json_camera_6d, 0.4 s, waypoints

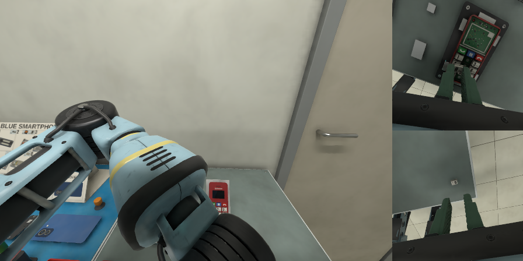R 303 310 170, 0 93 37, 100 2 -4, 22. L 24 314 220, -2 88 47, 99 -5 13, 13. Base. Head 22 22. Camera 440, 0 -93 -38
{"right": {"position": [0.303, 0.310, 0.170], "rotation": [0.044, -0.372, 0.927, 0.999, 0.018, -0.040], "gripper": 0.022}, "left": {"position": [0.024, 0.314, 0.220], "rotation": [-0.135, -0.469, 0.873, 0.991, -0.049, 0.127], "gripper": 0.013}, "base": [0.000, 0.000, 0.000], "head": [0.383, 0.385]}

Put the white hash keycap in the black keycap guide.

{"right": {"position": [0.303, 0.310, 0.170], "rotation": [0.044, -0.373, 0.927, 0.999, 0.018, -0.041], "gripper": 0.022}, "left": {"position": [0.046, 0.338, 0.200], "rotation": [0.034, -0.467, 0.884, 0.999, 0.009, -0.034], "gripper": 0.010}, "base": [0.000, 0.000, 0.000], "head": [0.383, 0.385]}
